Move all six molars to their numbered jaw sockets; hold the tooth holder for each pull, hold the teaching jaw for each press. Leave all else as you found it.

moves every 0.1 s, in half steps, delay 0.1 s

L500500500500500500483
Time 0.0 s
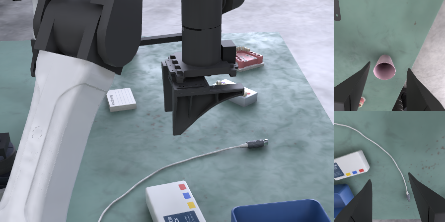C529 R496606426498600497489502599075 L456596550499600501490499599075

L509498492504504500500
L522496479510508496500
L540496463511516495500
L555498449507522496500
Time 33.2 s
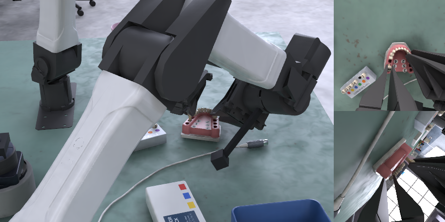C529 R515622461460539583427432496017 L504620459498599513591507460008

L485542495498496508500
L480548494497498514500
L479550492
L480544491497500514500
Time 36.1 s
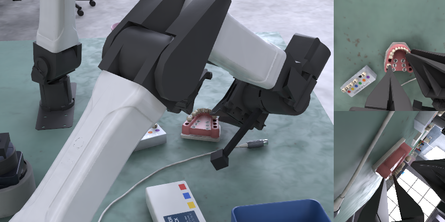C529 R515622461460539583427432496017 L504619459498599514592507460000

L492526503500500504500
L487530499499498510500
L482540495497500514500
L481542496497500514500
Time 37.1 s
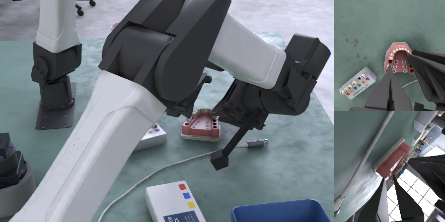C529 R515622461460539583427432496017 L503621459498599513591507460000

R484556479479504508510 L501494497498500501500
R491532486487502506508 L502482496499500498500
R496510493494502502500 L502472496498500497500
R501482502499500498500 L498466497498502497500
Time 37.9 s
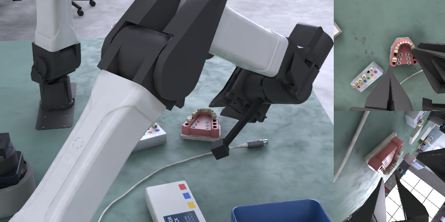C529 R516616460460542582427431500025 L498614457500599514587507452000

R441466466457538506500 L423500482502548496500
R417486458448548507500 L420504482502550496518
R405502451446556504500 L423506482501550494500
R408514447451560500500 L429512481501546494500
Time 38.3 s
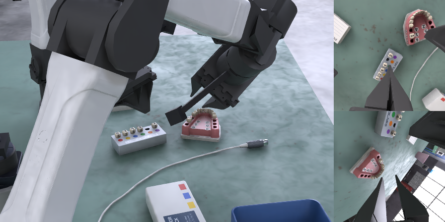C529 R505610454480563575435434538025 L484615453506599513568506427008

R424520454460556497500 L443518484501538494500
R444522464472544494500 L458524489501530494500
R468514480487526494500 L476528496502518496500
L491528501
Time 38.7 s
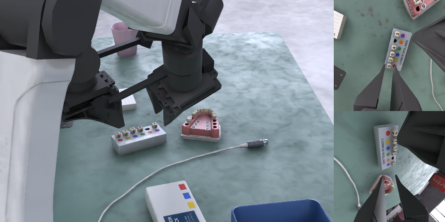C529 R491615446504581559452449572025 L473619450511599512548505413018

R494494499 L499518503
hold
R500492500502502499500
hold
L501506502
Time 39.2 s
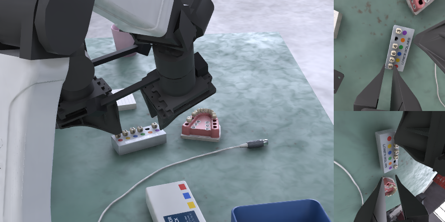C529 R490616446505581558454450573025 L473621450512599511547504412018

L501510502501500502500
R500496500 L501512502499500503500
R490516499497500499500 L500514500498502504500
R483538499496500500500 L501514502499502503482
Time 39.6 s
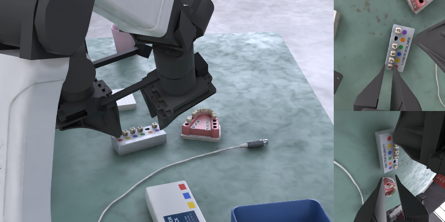C529 R490616446505581558453450573025 L473622449511599511547504412018

R478550499
R478554499 L499508503
R481546496
R484540493495500503497
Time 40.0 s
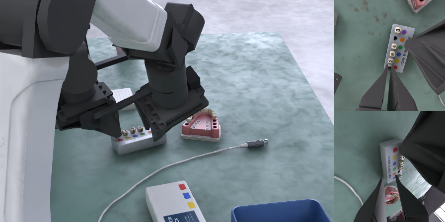C529 R486623446505581558453451573025 L473623449511599510547504412008

R484544482488500503500
R482560464476502503497
R475582442465500505500
R470602422455500507497
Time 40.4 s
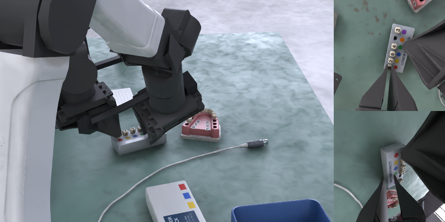C529 R486624446505581558454451574019 L473623449511599510547504412008

R468604419
R469604418453500508497
hold
hold
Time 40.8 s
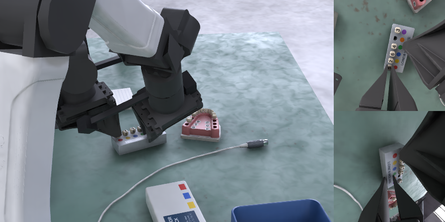C529 R485624446505582557453451574015 L473623449511599510547504412008

R465616404447500510500 L502498499499500498500
R461626390440500509500 L505488497498500497500
R457638376434500511500 L507484496497498495500
R454648363429498511500 L508480495
R456650362428498512500 L510478494
L510476494496500493500
L510474494
R455646365429500511500 L510474494
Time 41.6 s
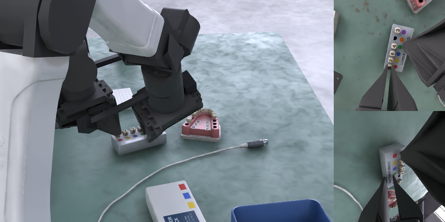C529 R485625446505582557453451574015 L473622449511599510547504412008

R460632381437500509500 L507476496498500497500
R465618399446500508500 L505478497
R469610409450500508500 L502476496499500498500
R470604415453500508500 L502476499
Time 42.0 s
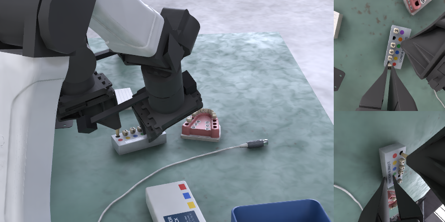C529 R485624446505582558454451574015 L473618449511599509547503412008

R471602417 L501480497
hold
hold
hold
R478572443467500504511 L501490497497500499500
